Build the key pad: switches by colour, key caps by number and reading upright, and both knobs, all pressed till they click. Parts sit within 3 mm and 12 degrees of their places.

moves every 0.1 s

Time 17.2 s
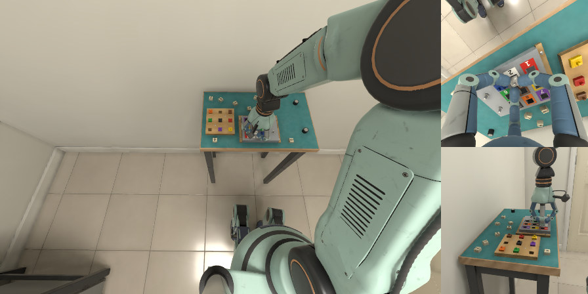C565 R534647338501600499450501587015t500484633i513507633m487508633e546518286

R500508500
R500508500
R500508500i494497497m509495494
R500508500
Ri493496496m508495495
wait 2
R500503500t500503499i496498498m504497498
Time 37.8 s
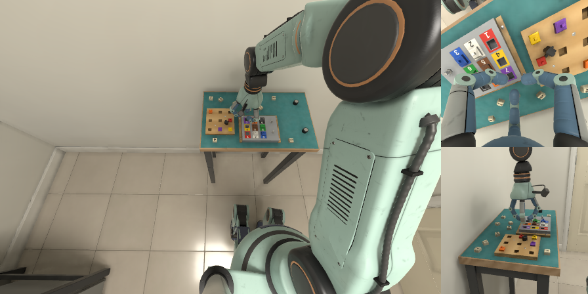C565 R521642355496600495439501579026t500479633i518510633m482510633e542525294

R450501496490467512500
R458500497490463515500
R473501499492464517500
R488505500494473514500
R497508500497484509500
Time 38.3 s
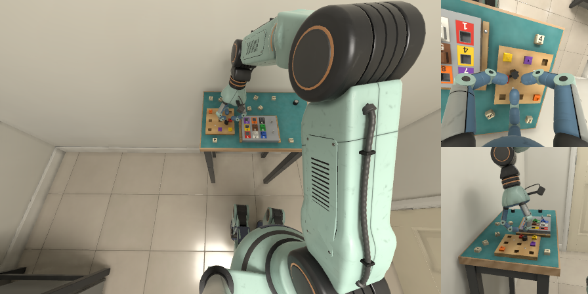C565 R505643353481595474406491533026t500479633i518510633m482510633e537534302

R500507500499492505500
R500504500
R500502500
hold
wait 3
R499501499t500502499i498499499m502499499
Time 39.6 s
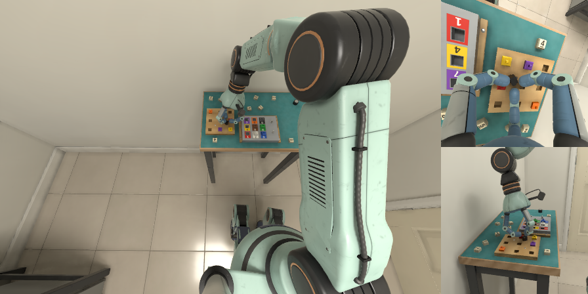C565 R503648352480594472405488529018t500483632i515508631m485508631e536537304

R500507500i502501502m498501502
R500506500
R500504500
R500502500
hold
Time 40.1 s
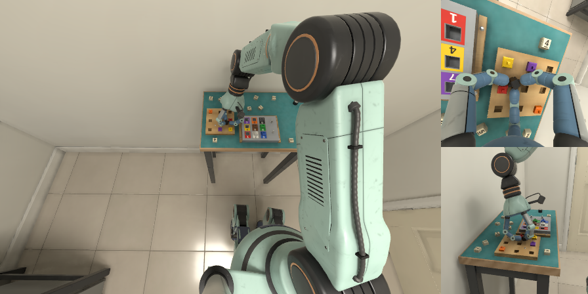C565 R503650352480594472405488529022t500481632i517510633m484509633e536538305

Rt500505500i495497500m504498500
hold
Rt500505500m505498500
Rt500502500m505497500
Rt500500499i497499498m502499498
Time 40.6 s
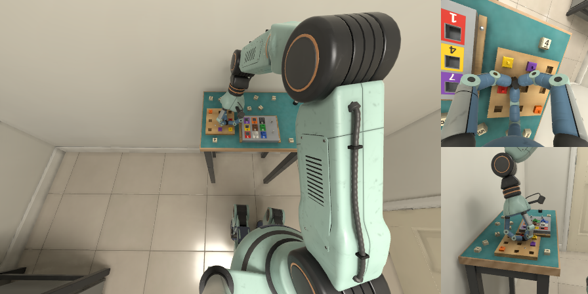C565 R503650352480594472405488529014t500485633i513508633m487508633e536538305

Rt500502498i494497496m504497496
Rt500503497
Rt500503498
hold
Ri496497497
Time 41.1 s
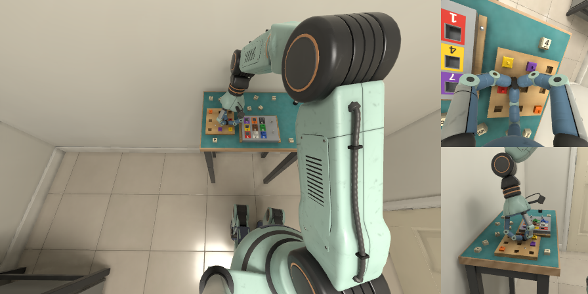C565 R503650352480594472405488529013t500485632i512507632m487507632e536538305

hold
hold
R500494500
R500486500500501499500
R498478502501504495500
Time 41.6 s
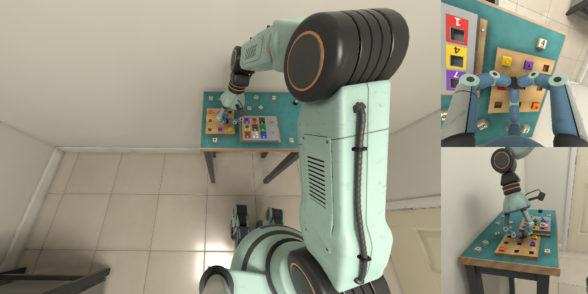C565 R503646352481594472405490530013t500485632i512507632m487507632e536537304

R495475503501509489500
R489483507502518480500
R485495509505525472500
R486505508508529469500t500504497i496496497m506497496
R491510505511529471500i495496497
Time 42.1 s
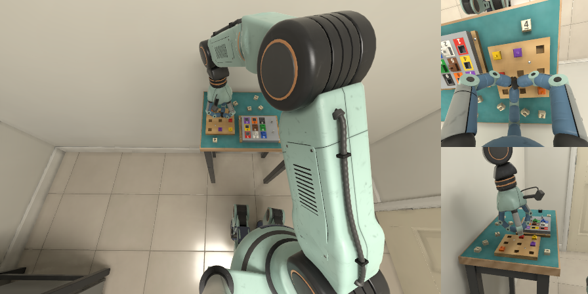C565 R499642355514598483428522566013t500485632i512507632m487507632e527536301

R495513502510522478500t500505497m507497496
R498513500507514486500
R500511500t500504497i496496497m505497496
R500507500501502498500t500503498i497497498m504498497
hold
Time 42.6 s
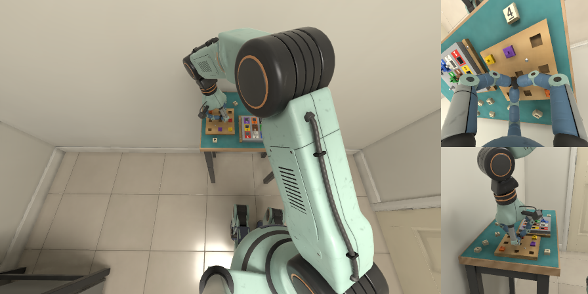C565 R498647356528595487445527579013t500485632i512507632m488507632e519542302

hold
hold
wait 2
R500502499499497500500
R500504498499495500500
R500506499499496499500
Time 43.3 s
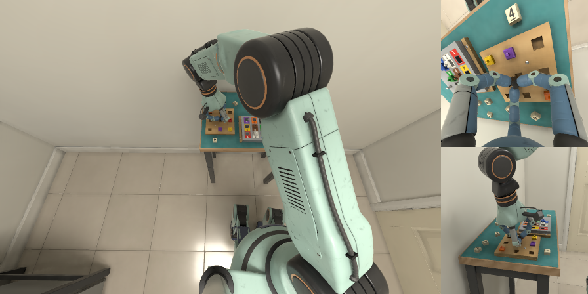C565 R498648356529595488442528576013t500485632i512507632m488507632e519542302

R500506499
R500505500
R500503500
hold
R500501500t500503498i498498498m503498498
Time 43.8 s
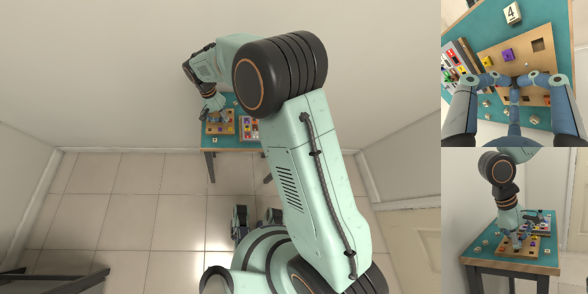C565 R498650355530595488441528576013t500485632i512507632m488507632e518543303

Rt500501499i499499499m501499499
Rt500499500i501500500m499501500
Rt500496500i503502500m497502500
Rt500496500i503502500m496502500
Ri503502500
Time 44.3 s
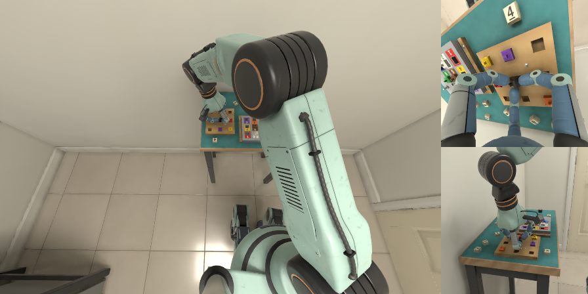C565 R498650355530595488441528576020t500481632i515508632m485509632e518543303

Rm498501500
hold
Ri501501500
hold
hold
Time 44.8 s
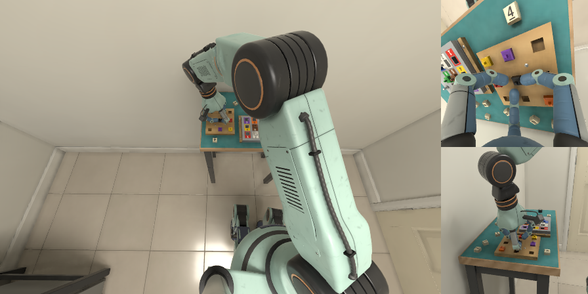C565 R498650355530595488441528576023t500481632i517510632m483509632e518543303

hold
hold
R500495500
R499491501500500501500
R499489500502500504500
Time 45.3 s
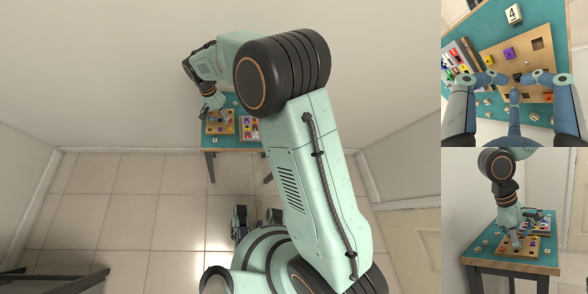C565 R498648356529595488441527576023t500481632i517510632m483509632e519542302

R499490500503500507500
R500490499506500514500
R500491499508500520500
R500493499507500518500
R500497499505500511500
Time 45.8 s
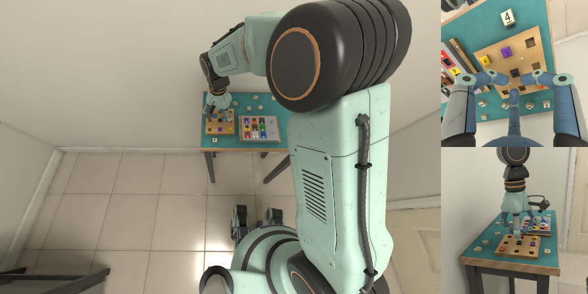C565 R497644356503600499437503577023t500481632i517510632m483509632e527530296

R499500500502500505500
hold
hold
hold
hold
R501506500500505500500
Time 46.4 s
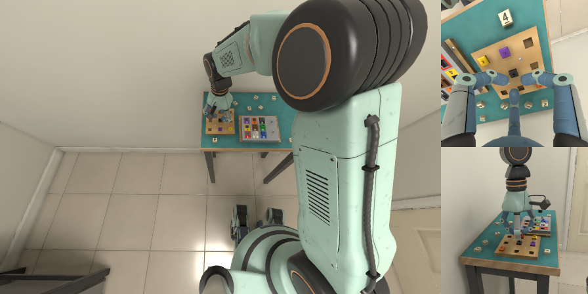C565 R497644355500600500438500578023t500481632i517510632m483509632e529529295

R502512500500510500500
R501513500500511500500
R501511500500509500500
R501509500500505500500
R500508500t500505500i496498500m504498500
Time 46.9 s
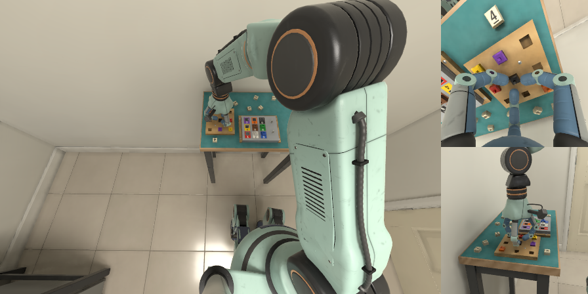C565 R497649356500600500450500586023t500481632i517510632m483509632e528532297

R500506500
R500503500i496498500m504498500
R500501500i496497500m504498500
Rt500499500i499499500m501500500
Rt500502498i497498497m504498497
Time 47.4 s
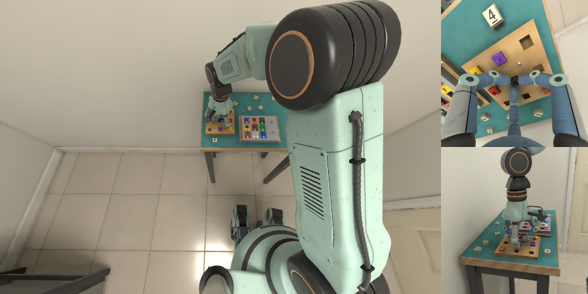C565 R497651356500600500450500586015t500484632i514508633m487507633e528532298

Rt500503498i496498497
Ri496498497
Rm504497497
R500500500t500504498i495497497m505496497
R500495500t500505497i494497496m506496496
R501488500
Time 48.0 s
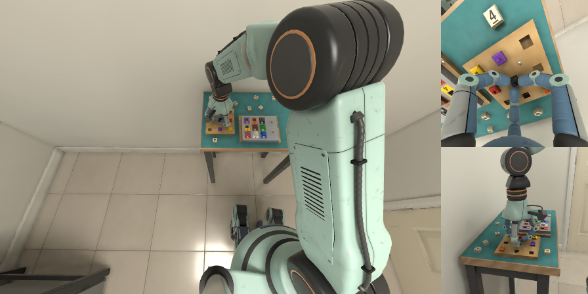C565 R497650355500600500450500586015t500484632i513508632m487508632e528532298

R508479500
R518475500
R534483500
R548494500
R557499500
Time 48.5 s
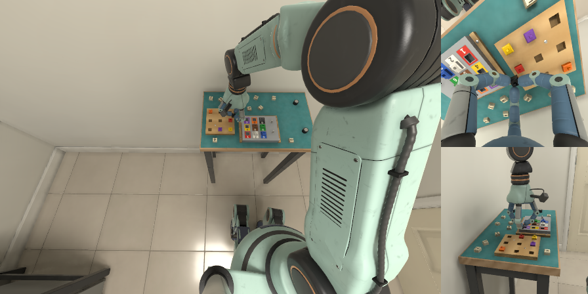C565 R514642356499600500450500586015t500484632i513508632m487508632e536525293

R559501500
R559504499i494496496m506495495
R554508499
R540509500
R524507500
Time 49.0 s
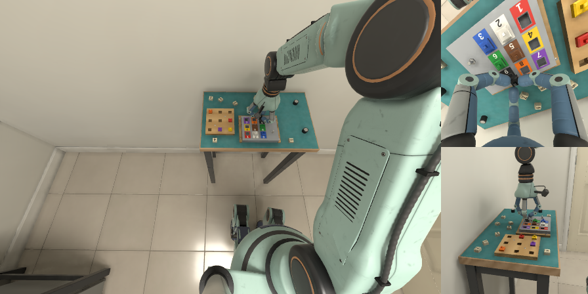C565 R541645356499600500450500586015t500484632i513508632m486506632e548524293

R511505500
R503504500t500504498i494497497m506498497
Rt500502500m504500500
Rt500501503i500500504m500502505
Rt500502503i500500504m500501504
